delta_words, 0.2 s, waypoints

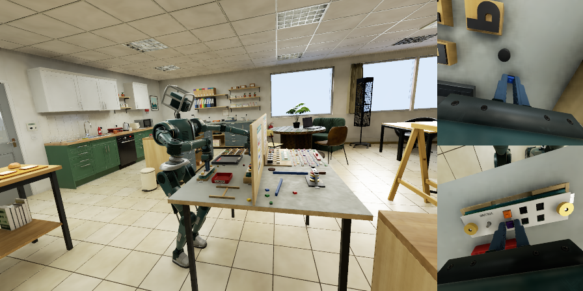R -110 438 1390, 0 100 0, 29 0 96, 19. L 294 471 1901, 0 100 0, 95 0 -32, 13. Base. Camera 492, -1 19 98, 100 7 0

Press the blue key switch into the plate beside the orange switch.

R left 3 up 20 near 6 tipaway 0 L left 5 up 34 near 5 cw 4 close 3 B500500500
